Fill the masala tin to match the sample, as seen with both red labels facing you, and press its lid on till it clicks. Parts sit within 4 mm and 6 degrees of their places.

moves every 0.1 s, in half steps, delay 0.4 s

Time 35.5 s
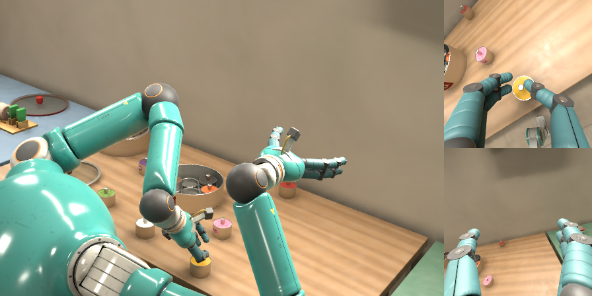C525 R554632540557506582579523443126t500425646i512574647m488574647e538692458 L502713567543575550527542413018t500518645i512483646m488483647e472637605

L499522502t500496500i500503500m500505500
L500516500t500495500i500504500
L500510500i500504500m500506500
L500506500t500495500i500504500m500506500
L500504500t500495500i500504500m500506500
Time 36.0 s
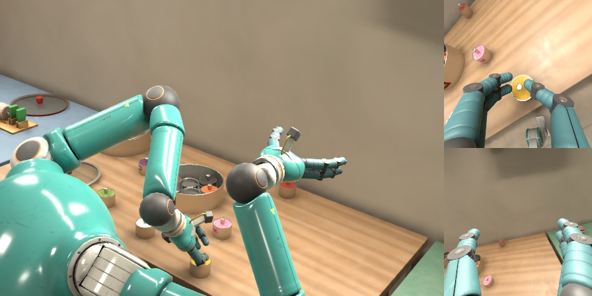C525 R554632540557506582579523443126t500425646i512574647m488574647e538692458 L502716567543575550527542414018t500518645i512483646m488483647e473639605

Lt500500501i500504500m500501499
Lt500501500i500504500
Li500505500
hold
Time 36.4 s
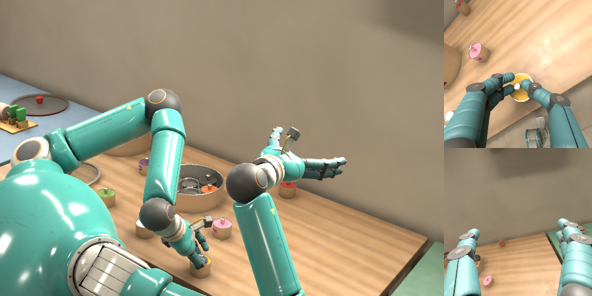C525 R554632540557506582579523443126t500425646i512574647m488574647e538692458 L502719567543575550527542413008t500513646i512487646m488488647e474640605

Li500505500
L500498500t500496499i500501499m500504499
L501494503t500492497i500503498m500506498
L500484512t500490496i500504497m500508497
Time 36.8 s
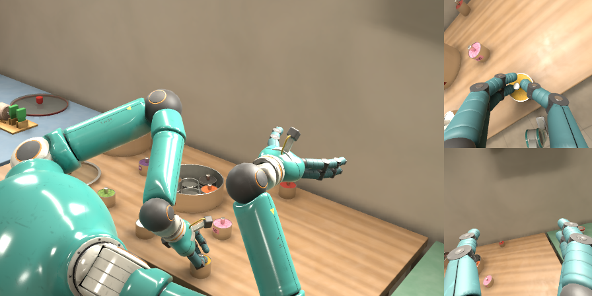C525 R554632540557506582579523443126t500425646i512574647m488574647e538692458 L502719567543575550527542413006t500512646i512491646m488487647e474640605

L497472524t500494498i500501499m500506498
L494462551500494500500t500498499i500498500m500505498
L492458576500488500500t500497499i500498501m500506498
L491462592500486500500t500496498i500499500
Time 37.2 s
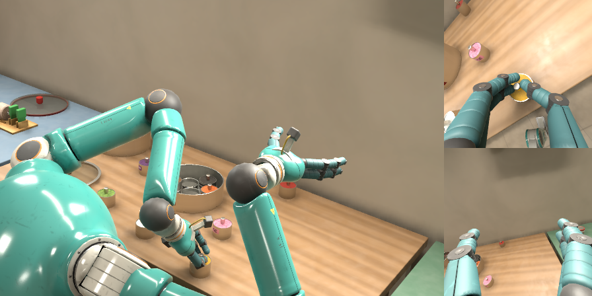C525 R554632540557506582579523443126t500425646i512574647m488574647e538692458 L502718568543575550527542413003t500511645i512495646m488488647e474640605

L489466598500486500500t500494498i500501500m500507498e444480580
L490470601502484501500t500493497i500502499m500508497e440482575
L490472601502484501500i500503499m500509497e436488573
L490478601500484500500t500493497m500509496e433496571
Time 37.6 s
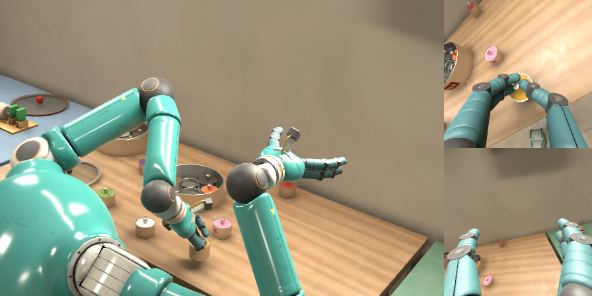C525 R554632540557506582579523443126t500425646i512574647m488574647e538692458 L501711578541575552531542415002t500511645i512495645m488488647e468635616

L490478601501486498500t500492497m500510496e432500566
L489480602501486498500e429506562
L491482603500484500500i500501500e429506554
L491484603502484501500
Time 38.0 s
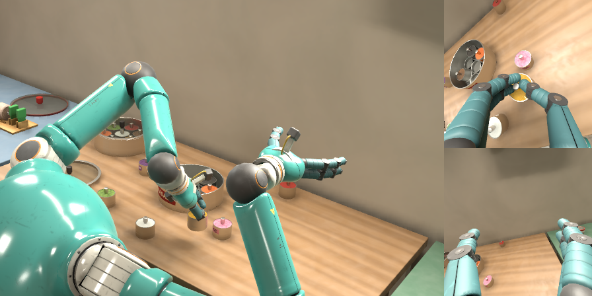C525 R554632540557506582579523443126t500425646i512574647m488574647e538692458 L499704601534575556540542419001t500510645i512497644m488488647e455632633

L491484603503486499500
L489488602500486500500
L491488603500484500500
L491490603501484498500e448512521
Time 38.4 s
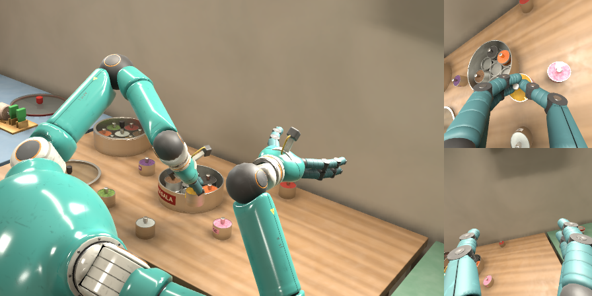C525 R554632540557506582579523443126t500425646i512574647m488574647e538692458 L497700624528575560549542424000t500510645i512498644m488488647e439633647

L491494603501486498500
L491500603500486500500
L490508601500486500500
L492518578503490499500
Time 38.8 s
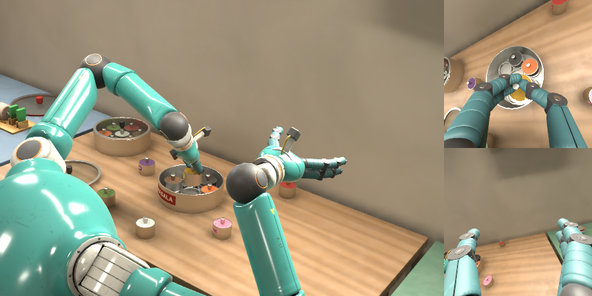C525 R554632540557506582579522443126t500425646i512574647m488574647e538692458 L494697650520575563559542431000t500510645i512498644m488488647e422637657

L495524549
L498520522500498500500
L500512504
L501506498
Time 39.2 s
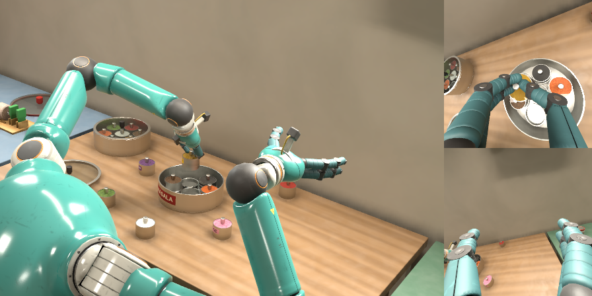C525 R554632540557506582579523443126t500425646i512574647m488574647e538692458 L492697670514575564565542437000t500510645i512498644m488488647e415641660

hold
hold
L501510498
L501520498
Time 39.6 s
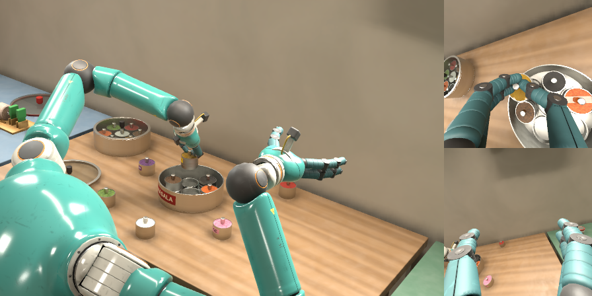C525 R554632540557506582579523443126t500425646i512574647m488574647e538692458 L491702677512575565567542439000t500510645i512498644m488488647e414643661

L501536498e509506501
L501548498e513510501
L502550501e512514503
L500544500
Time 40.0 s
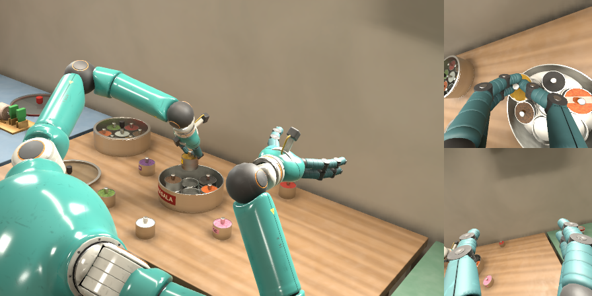C525 R554632540557506582579523443126t500425646i512574647m488574647e538692458 L491703677512575565567542439000t500510645i512498644m488488647e414644662

L500532500
L500522500
L500514500
L500508500t500495498m500508497
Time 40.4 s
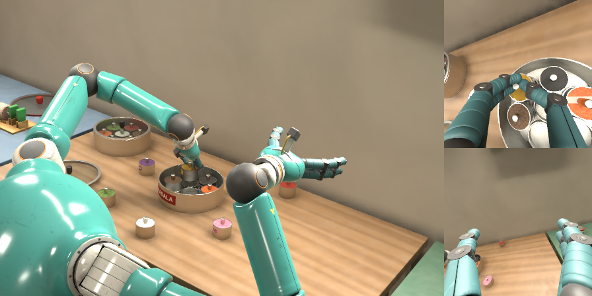C525 R554632540557506582579523443126t500425646i512574647m488574647e538692458 L491712676512575565567543439000t500510645i512498644m488488647e417646662

L500504500t500498499m500503499
Lt500501500i500499500m500499500
Lt500502500i500497500m500498500
Lt500504500i500496500m500497500
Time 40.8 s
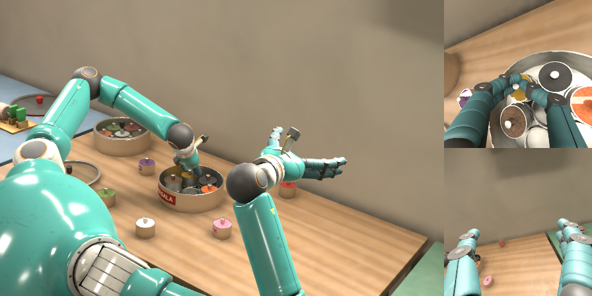C525 R554632540557506582579523443126t500425646i512574647m488574647e538692458 L491718677512575565567542439000t500510645i512498644m488488647e418648663

L500502500t500505500i500495500m500496500
Lt500508501i500490502m500495500
Lt500509501i500490502m500498500
L500502500t500509502i500491502
L500502500t500510502m500501499
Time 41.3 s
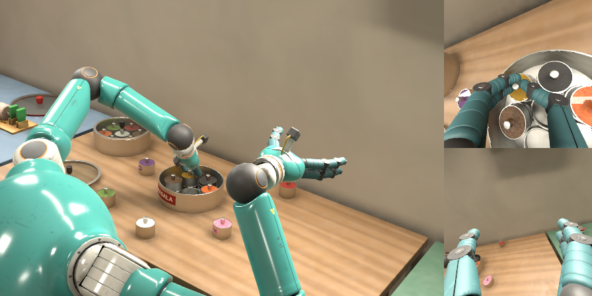C525 R554632540557506582579523443126t500425646i512574647m488574647e538692458 L491718676512575565567542439003t500511645i512496644m488485647e418648663

L501496498i500497501
L506486499500502500500t500510503
L520462499501506498500
L537440498501512498500t500501501i500499500
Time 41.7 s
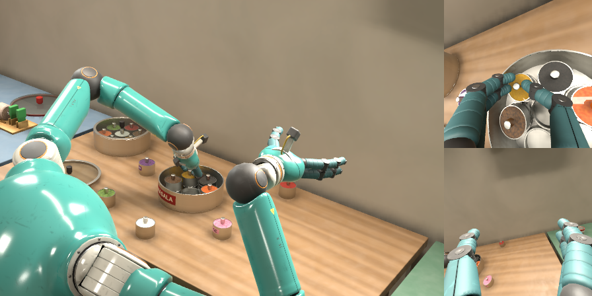C525 R554632540557506582579523443126t500425646i512574647m488574647e538692458 L491718677512575565567542439013t500515644i512487646m488482647e418648663

L561442494504520498500t500495499
L581454493505526496500t500494499e536484485
L591472492505526496500e543490485
L596484491505528496500e550500485
